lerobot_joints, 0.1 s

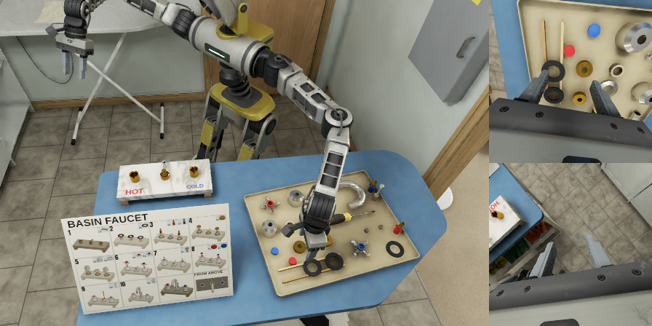R joints 139 64 -123 103 -77 71 15, 493 -314 298, 44 13 -89, 34 -94 3, 52. L joints 87 76 -93 57 -87 85 -62, 403 619 99, -1 0 -100, -69 -73 0, 71. Torso joints 435. Base. Camera 922 748 1040, -52 -38 -76, -63 77 5
{"right_j1.pos": 138.7, "right_j2.pos": 64.3, "right_j3.pos": -123.4, "right_j4.pos": 102.6, "right_j5.pos": -77.0, "right_j6.pos": 71.0, "right_j7.pos": 14.5, "right_grip.pos": 47, "left_j1.pos": 87.1, "left_j2.pos": 76.2, "left_j3.pos": -93.1, "left_j4.pos": 57.1, "left_j5.pos": -87.5, "left_j6.pos": 85.0, "left_j7.pos": -62.4, "left_grip.pos": 65, "t1.pos": 434.9, "forward.pos": 0.0, "left.pos": 0.0, "turn_left.pos": 0.0}

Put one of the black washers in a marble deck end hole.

{"right_j1.pos": 138.6, "right_j2.pos": 64.7, "right_j3.pos": -123.8, "right_j4.pos": 102.6, "right_j5.pos": -78.4, "right_j6.pos": 69.9, "right_j7.pos": 19.6, "right_grip.pos": 47, "left_j1.pos": 86.4, "left_j2.pos": 69.2, "left_j3.pos": -98.8, "left_j4.pos": 39.6, "left_j5.pos": -81.5, "left_j6.pos": 81.6, "left_j7.pos": -64.7, "left_grip.pos": 62, "t1.pos": 435.5, "forward.pos": 0.0, "left.pos": 0.0, "turn_left.pos": 0.0}
